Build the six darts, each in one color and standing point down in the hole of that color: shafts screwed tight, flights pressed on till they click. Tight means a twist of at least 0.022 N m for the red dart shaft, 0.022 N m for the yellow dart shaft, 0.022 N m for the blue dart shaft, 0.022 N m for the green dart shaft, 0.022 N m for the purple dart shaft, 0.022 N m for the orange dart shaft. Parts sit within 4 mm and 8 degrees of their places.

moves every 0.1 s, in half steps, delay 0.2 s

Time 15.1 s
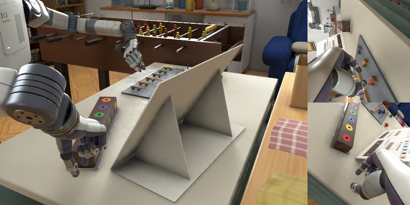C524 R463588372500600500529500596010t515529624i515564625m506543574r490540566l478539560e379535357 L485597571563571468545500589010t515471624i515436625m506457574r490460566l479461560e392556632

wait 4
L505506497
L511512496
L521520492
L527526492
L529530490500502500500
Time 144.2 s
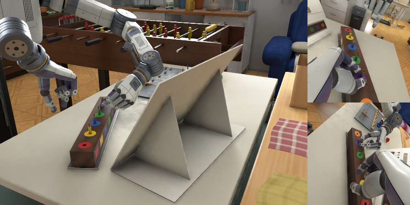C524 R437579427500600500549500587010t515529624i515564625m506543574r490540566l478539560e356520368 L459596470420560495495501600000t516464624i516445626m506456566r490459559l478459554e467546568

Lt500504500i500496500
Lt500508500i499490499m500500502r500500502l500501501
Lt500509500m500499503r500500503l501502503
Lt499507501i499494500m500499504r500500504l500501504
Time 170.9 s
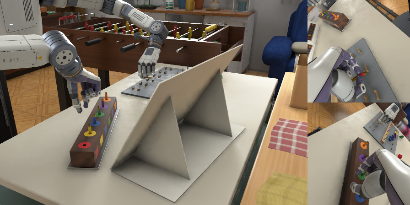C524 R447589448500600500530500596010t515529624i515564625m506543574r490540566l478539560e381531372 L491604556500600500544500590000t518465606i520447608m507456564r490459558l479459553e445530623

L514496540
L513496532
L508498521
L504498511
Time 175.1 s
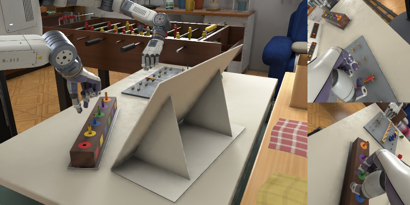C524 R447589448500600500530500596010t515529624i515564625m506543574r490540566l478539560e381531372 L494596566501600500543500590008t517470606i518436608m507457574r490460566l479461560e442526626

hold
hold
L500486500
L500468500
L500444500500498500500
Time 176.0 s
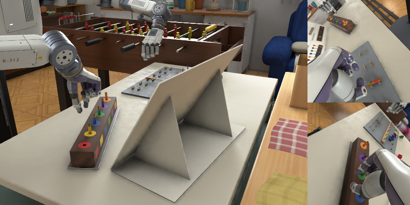C524 R447589448500600500530500596010t515529624i515564625m506543574r490540566l478539560e381531372 L494584566500600500543500590008t517470606i518436608m507457574r490460566l478461560e440523628

L502456500
L500478500
hold
L500498500
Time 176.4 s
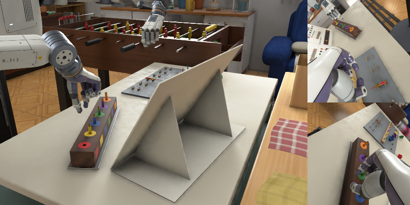C524 R447589448500600500530500596010t515529624i515564625m506543574r490540566l478539560e381531372 L494570566500600500543500591008t517470606i518436608m507457574r490460566l478461560e440520629

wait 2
Lt500503505i499496506
Lt500514514i497483515
Lt501526518i496468516
Lt499535512i499464509
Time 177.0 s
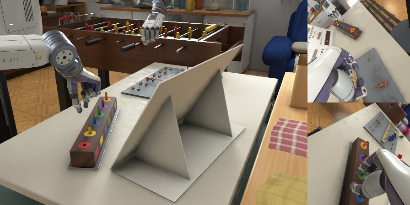C524 R447589448500600500530500596010t515529624i515564625m506543574r490540566l478539560e381531372 L494569566500600500543500590008t517470606i518436608m507457574r490460566l478461560e440520629

Lt500529504
Lt497518499
Li501498499
Lt498503499
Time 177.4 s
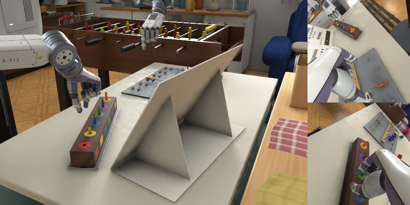C524 R447589448500600500530500596010t515529624i515564625m506543574r490540566l478539560e381531372 L494569566500600500543500590063t517504625i515397624m507457574r490460566l478461560e440520629

R500500498 L500502500t500491501i500505501
R500500490 L498506500497500496500t500489501i500512500
R499500478500504500500 L496514503496500493500t500485501
R498500460500508500500 L495524503493502487500t500488500
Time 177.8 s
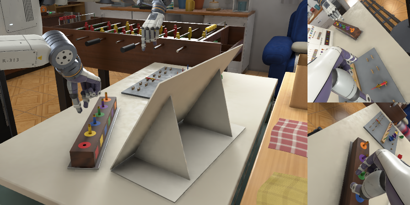C524 R447589448500600500530500596010t515529624i515564625m506543574r490540566l478539560e381531372 L494569566500600500543500590068t515510623i516400625m507457574r490460566l478461560e440520629

R498500439500514500500 L491536504490502482500t500488500i500509499
R498500421500516500500 L489548506488502474500t500487500i500514500
R497500407500520500500e440474486 L488558509485500468500t500487500i500514500
R496502403500520500500e440472488 L488562509483500467500t500489500i500513500
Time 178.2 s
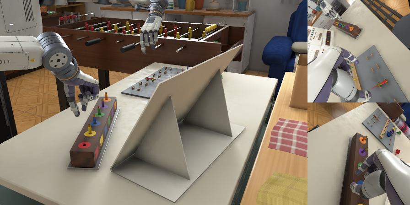C524 R447589440500600500535500594010t515529624i515564625m506543574r490540566l478539560e375529371 L494574566509600495543501590045t515494624i515411625m507457574r490460566l478461560e435520632

R496500401500520500500 L488562509483502469500t500491500i500512500
R496500401500520500500 L487562507483502469500t500492500i500510500
R498502400500520500500 L487562507483502469500t500491500i500504500
R496502403500520500500 L489554506486500472500t500497500i500503500
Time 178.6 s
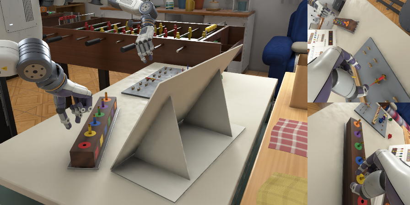C524 R446589421500600500547500588010t515529624i515564625m506543574r490540566l478539560e363525368 L492586568530594485544500590022t515480625i515429625m507457574r490460566l478461560e426520637

R496500403500520500500 L491546506489500476500t500496500
R496500413500518500500 L493534504492500483500t500497499i500504499m500500499r500500499l500500499
R500502429500516500500 L496520503496500489500t500499500i499500500m499500500r500499500l501500500
R500502449498512500500 L498510502t500496499i500504499m500500499r500500499l500500499
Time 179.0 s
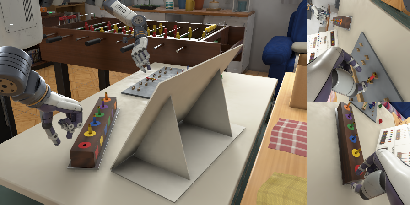C524 R445589400500600501560499580010t515529624i515564625m506543574r490540566l478539560e355522368 L491597568548584476545500590013t515473625i516434625m507457574r490460566l478461560e420520640

R499500467 Lt500501500i500498500m500500501r500500501l501500500
R499498486500502500500 Lt500496499i500503499m500500499r500500499
Lt500501500i500498500m500500501r500500501
R500500500 Lt500496500i500503500m500500499r500500499
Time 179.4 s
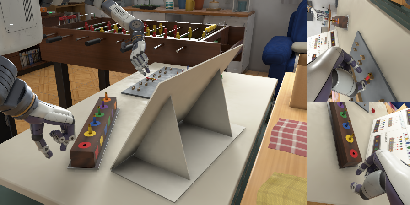C524 R445589389500600500566500575010t515529624i515564625m506543574r490540566l478539560e353521368 L490600569552581474544500590008t516470624i516437625m506457574r490460566l479461559e419520640

Lt500495499i501504499m500500497r500500497l500500498
hold
Lt499504501i499497501m500500501r500500501l500500501
Lr500500502l500500502
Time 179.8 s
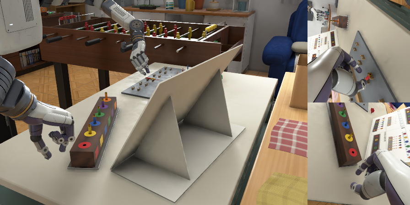C524 R445589388500600501567499575010t515529624i515564625m506543574r490540566l478539560e353521368 L490600569552581474545500590005t516467624i516438624m507457573r490460565l479461559e419520640

hold
Lt500502500r500500501
hold
hold
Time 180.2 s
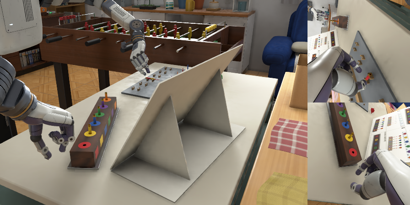C524 R445589388500600501567499575010t515529624i515564625m506543574r490540566l478539560e353521368 L490600569552581474545500590010t515471625i515435625m507457574r490460566l479461559e419520640

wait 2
L504506497498502498500
L509512494
L514520491
L516522490
L514522491
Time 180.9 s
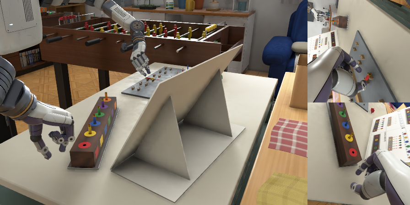C524 R445589388500600501567499575010t515529624i515564625m506543574r490540566l478539560e353521368 L491601568553581473545500589010t515471624i515435625m507457574r490460566l479461560e420521640

L511518494e515506493
L505512497
L504504499
hold
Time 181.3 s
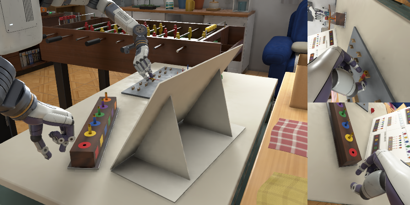C524 R445589388500600501567499575010t515529624i515564625m506543574r490540566l478539560e353521368 L494606567552581473545500589010t515471624i515435625m507457574r490460566l479461560e424524638

hold
hold
Lt500495500i500505500
hold
Li501505500
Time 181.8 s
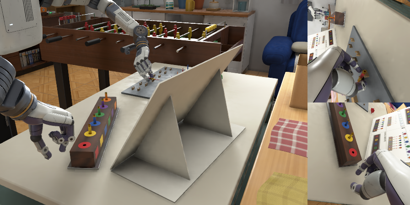C524 R445589388500600501567499575010t515529624i515564625m506543574r490540566l478539560e353521368 L494606566553581473545500589010t515471624i515435625m507457574r490460566l479461560e425524637

Lt500496500i501506500
Lt500496500i501505500
Li500505500
Lt500496500i500506500
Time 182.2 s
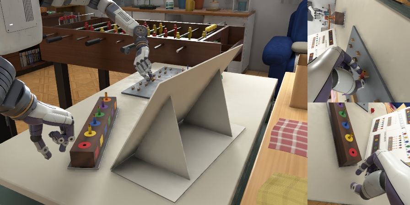C524 R445589388500600501567499575010t515529624i515564625m506543574r490540566l478539560e353521368 L494606566553581473545500589001t515465624i516442626m507457574r490460566l479461560e425524638

Lt500497499i500504499
Lt501495498i501506497m500500497r500500497l501499498
Ll501500497
Lt501491498i501508498m500500497r500500497
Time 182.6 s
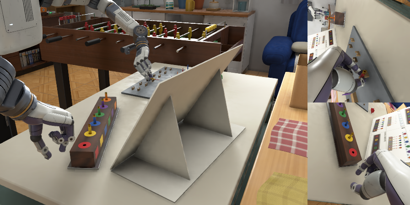C524 R445589388500600501567499575010t515529624i515564625m506543574r490540566l478539560e353521368 L494606566553581473545500589000t515464625i516445626m507457574r490460566l479461560e424524638

L500496498m500500497r500500497l500500498
L500486498t500492498m500500497r500500497l500500498
L500472500
L500466500t501493498m500500497r500499498l500499498
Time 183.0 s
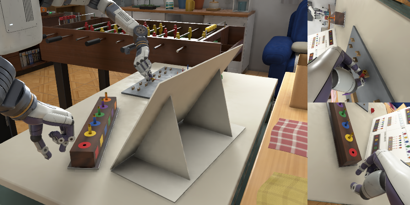C524 R445589388500600501567499575010t515529624i515564625m506543574r490540566l478539560e353521368 L494606566553581473545500589000t515463625i516445626m507456570r490460562l479461556e424524638

L500468500
L500478500
hold
Lr500499499
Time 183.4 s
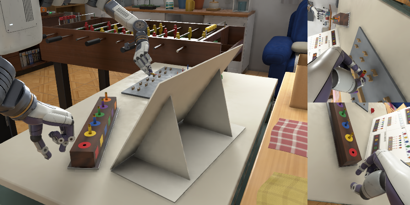C524 R445589388500600501567499575010t515529624i515564625m506543574r490540566l478539560e353521368 L494599566553581473545500589000t515463625i516445626m507456566r490459560l478460554e423521639

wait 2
L500490498
L499474494500500502500
L498452488503498504500
L496436480503496505500
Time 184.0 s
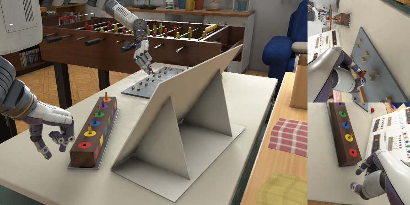C524 R445589388500600501567499575010t515529624i515564625m506543574r490540566l478539560e353521368 L494598566552581473545500589000t515463625i516445626m507456566r490459559l478460554e422521639

L493426465504492509500
L487430449505490513500
L485444428506488519500
L482462412509484523500
